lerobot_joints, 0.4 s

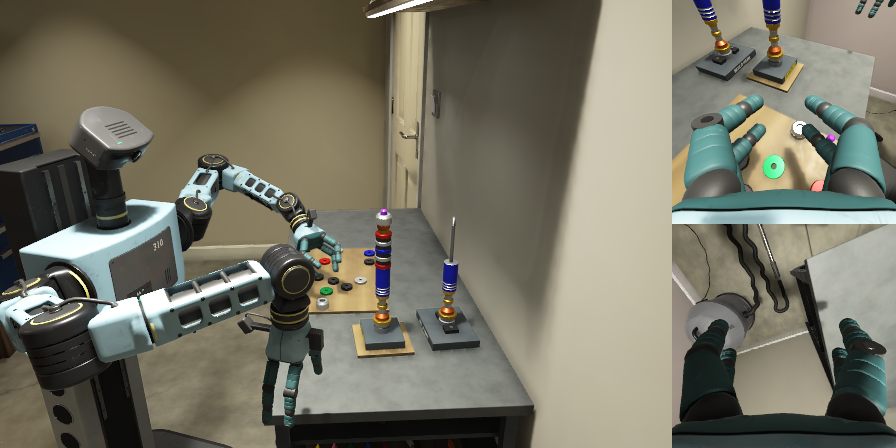R joints 107 35 -95 81 -77 97 136, 529 -173 108, 0 0 -100, 0 100 0, 112, tips 19 -66 131, 19 66 131, -19 66 131, -19 -66 131. L joints 63 116 -71 135 -35 24 -149, 427 285 107, 67 -60 -45, -67 -74 -1, 42, tips 19 29 131, 19 -29 131, -19 -29 131, -19 29 131. Torso joints 489. Base. Camera 810 -774 658, -30 88 -36, 95 31 -2
{"right_j1.pos": 107.5, "right_j2.pos": 35.4, "right_j3.pos": -95.4, "right_j4.pos": 81.4, "right_j5.pos": -76.5, "right_j6.pos": 96.9, "right_j7.pos": 136.1, "right_grip.pos": 100, "right_thumb_x.pos": 18.6, "right_thumb_y.pos": -65.8, "right_thumb_z.pos": 131.2, "right_index_x.pos": 18.6, "right_index_y.pos": 65.7, "right_index_z.pos": 131.2, "right_middle_x.pos": -18.6, "right_middle_y.pos": 65.7, "right_middle_z.pos": 131.2, "right_ring_x.pos": -18.6, "right_ring_y.pos": -65.7, "right_ring_z.pos": 131.2, "left_j1.pos": 62.6, "left_j2.pos": 115.8, "left_j3.pos": -71.0, "left_j4.pos": 135.1, "left_j5.pos": -34.8, "left_j6.pos": 24.3, "left_j7.pos": -149.2, "left_grip.pos": 37, "left_thumb_x.pos": 18.6, "left_thumb_y.pos": 29.0, "left_thumb_z.pos": 130.7, "left_index_x.pos": 18.6, "left_index_y.pos": -29.1, "left_index_z.pos": 130.7, "left_middle_x.pos": -18.6, "left_middle_y.pos": -29.3, "left_middle_z.pos": 130.8, "left_ring_x.pos": -18.6, "left_ring_y.pos": 29.0, "left_ring_z.pos": 130.8, "t1.pos": 489.2, "forward.pos": 0.0, "left.pos": 0.0, "turn_left.pos": 0.0}

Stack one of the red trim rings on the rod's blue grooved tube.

{"right_j1.pos": 107.3, "right_j2.pos": 35.3, "right_j3.pos": -95.5, "right_j4.pos": 81.3, "right_j5.pos": -76.7, "right_j6.pos": 96.7, "right_j7.pos": 136.1, "right_grip.pos": 100, "right_thumb_x.pos": 18.6, "right_thumb_y.pos": -65.8, "right_thumb_z.pos": 131.2, "right_index_x.pos": 18.6, "right_index_y.pos": 65.7, "right_index_z.pos": 131.2, "right_middle_x.pos": -18.6, "right_middle_y.pos": 65.7, "right_middle_z.pos": 131.2, "right_ring_x.pos": -18.6, "right_ring_y.pos": -65.7, "right_ring_z.pos": 131.2, "left_j1.pos": 84.3, "left_j2.pos": 127.8, "left_j3.pos": -99.1, "left_j4.pos": 137.2, "left_j5.pos": -32.8, "left_j6.pos": 42.9, "left_j7.pos": -169.8, "left_grip.pos": 38, "left_thumb_x.pos": 18.6, "left_thumb_y.pos": 28.4, "left_thumb_z.pos": 130.6, "left_index_x.pos": 18.6, "left_index_y.pos": -29.3, "left_index_z.pos": 130.8, "left_middle_x.pos": -18.6, "left_middle_y.pos": -29.4, "left_middle_z.pos": 130.9, "left_ring_x.pos": -18.6, "left_ring_y.pos": 28.9, "left_ring_z.pos": 130.8, "t1.pos": 490.3, "forward.pos": -0.1, "left.pos": 0.1, "turn_left.pos": 0.0}
